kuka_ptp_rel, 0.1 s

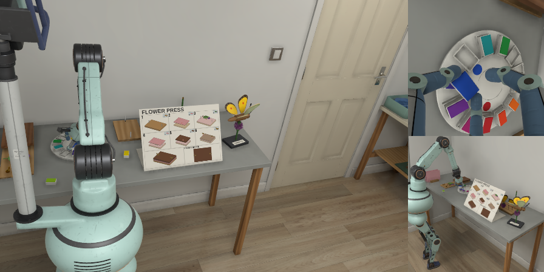R joints -6 37 121 -67 -24 88, 499 147 86, 39 42 -82, 92 -28 29, 41, tips 0 -31 146, 20 12 145, -26 16 146. Torso joints 309. Base. Camera -1009 -97 1113, 81 -22 -54, -19 -98 12

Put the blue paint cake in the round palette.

PTP_REL {A1 -0.66, A2 1.29, A3 -1.69, A4 -2.33, A5 -0.17, A6 1.13}
GRIP(25.2)
